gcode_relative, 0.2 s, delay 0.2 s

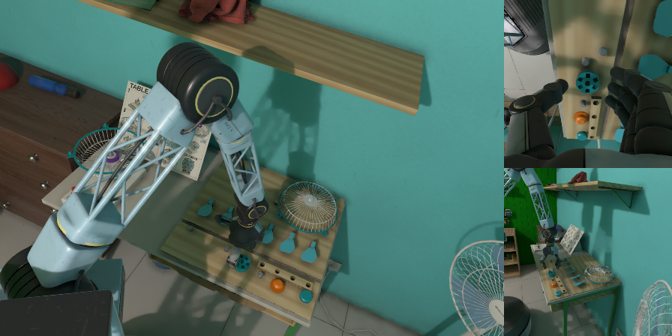R 300 -466 85, 0 0 -100, 84 -55 0, 73, tips 0 -49 176, 30 47 178, 0 47 178, -30 46 178. Camera -314 -244 1151, 67 -22 -71, -18 -97 14

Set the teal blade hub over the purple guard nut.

G91 G1 X-2.1 Y-2.2 Z-3.4 A-0.5 B0.1 C0.5 S73.1
